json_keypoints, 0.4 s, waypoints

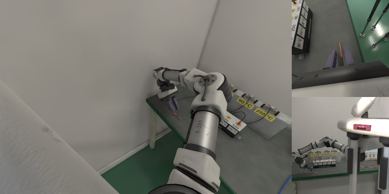R 719 168 43, -26 -67 -69, -93 36 0, 24. Base. Camera 238 46 578, 60 41 -69, 56 -83 0
{"arm": {"points": [750.7, 248.8, 126.2, 739.9, 160.4, 42.7, 698.6, 176.4, 42.8]}, "base": [0.0, 0.0, 0.000]}

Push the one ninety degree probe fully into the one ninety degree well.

{"arm": {"points": [754.1, 245.9, 112.2, 741.9, 157.8, 28.7, 700.9, 174.5, 28.8]}}
